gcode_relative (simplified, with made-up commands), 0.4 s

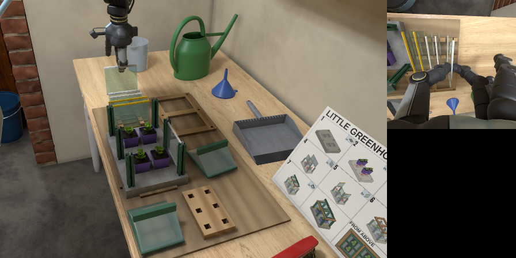R 549 556 220, 0 12 -99, 1 99 12, 0, tips 0 -11 175, 30 102 173, 0 9 177, -30 102 173. Base. Camera 339 -653 787, 33 75 -57, 93 -36 6

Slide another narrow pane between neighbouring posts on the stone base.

G91 G1 X-6.8 Y-37.2 Z76.0 A0.4 B-0.5 C-15.9 S0.0
M100 (index) 0.0 -4.4 1.9
